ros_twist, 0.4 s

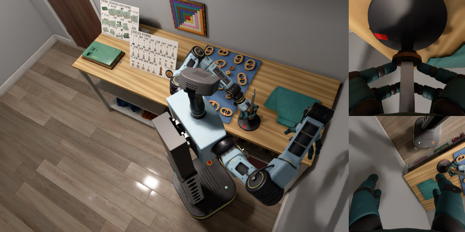R 333 -342 491, 0 0 -100, 0 100 0, 112, tips 19 -66 131, 19 66 131, -19 66 131, -19 -66 131. L 426 17 82, 21 -68 -70, 95 30 0, 32, tips 19 24 109, 19 -24 110, -19 -6 106, -19 6 106. Base. Camera -192 -544 1504, 13 51 -85, 86 -48 -16

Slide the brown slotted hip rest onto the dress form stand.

right_twist: {linear: {x: 0.000, y: -0.001, z: 0.000}, angular: {x: 0.00, y: 0.00, z: 0.00}}
right_gripper: {position: 0.112}
right_thumb: {thumb_x: 0.000, thumb_y: 0.000, thumb_z: 0.000}
right_index: {index_x: 0.000, index_y: 0.000, index_z: 0.000}
right_middle: {middle_x: 0.000, middle_y: 0.000, middle_z: 0.000}
right_ring: {ring_x: 0.000, ring_y: 0.000, ring_z: 0.000}
left_twist: {linear: {x: 0.000, y: 0.000, z: 0.000}, angular: {x: 0.00, y: 0.00, z: 0.00}}
left_gripper: {position: 0.017}
left_thumb: {thumb_x: 0.000, thumb_y: 0.000, thumb_z: 0.000}
left_index: {index_x: 0.000, index_y: 0.000, index_z: 0.000}
left_middle: {middle_x: 0.000, middle_y: 0.000, middle_z: 0.000}
left_ring: {ring_x: 0.000, ring_y: 0.000, ring_z: 0.000}
cmd_vel: {linear: {x: 0.000, y: 0.000}, angular: {z: 0.000}}
